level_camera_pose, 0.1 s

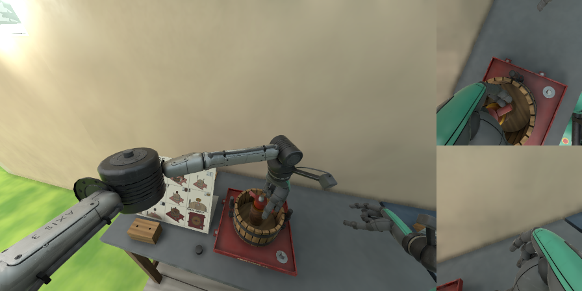R 455 480 267, -52 65 56, 73 -1 69, 47, tips 15 4 124, 15 89 125, 6 43 74, -10 40 66, -21 39 60. L 166 435 255, -36 85 -39, -61 -53 -59, 76, tips 15 -1 125, 24 -92 125, 6 -93 126, -10 -40 66, -21 -39 59. Base. Camera 676, 0 58 81, 100 0 0
R614620317448565556573499569047t500500500i500500500m500500500r500500500l500500500 L542609314464585461439447441076t500500500i500500500m500500500r500500500l500500500 B500500500

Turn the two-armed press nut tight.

R614620317448565556573499569048 L541609313464585461439447441076m500502500l499500500
